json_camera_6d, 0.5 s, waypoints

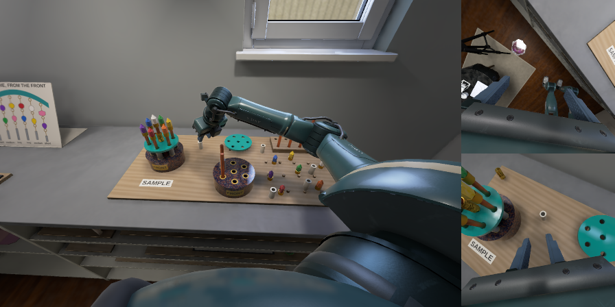R -103 -66 632, -35 40 85, 75 -42 51, 31. L -542 86 197, 0 76 65, 85 -34 40, 110. Base. Head -32 40. Camera 489, 0 -76 -65
{"right": {"position": [-0.103, -0.066, 0.632], "rotation": [-0.563, -0.812, 0.152, 0.750, -0.424, 0.508], "gripper": 0.031}, "left": {"position": [-0.542, 0.086, 0.197], "rotation": [-0.525, -0.552, 0.648, 0.851, -0.339, 0.401], "gripper": 0.110}, "base": [0.000, 0.000, 0.000], "head": [-0.552, 0.704]}

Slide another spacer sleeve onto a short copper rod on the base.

{"right": {"position": [-0.144, -0.072, 0.731], "rotation": [-0.552, -0.820, 0.150, 0.759, -0.420, 0.498], "gripper": 0.031}, "left": {"position": [-0.542, 0.086, 0.197], "rotation": [-0.525, -0.551, 0.649, 0.851, -0.340, 0.400], "gripper": 0.110}, "base": [0.000, 0.000, 0.000], "head": [-0.551, 0.704]}
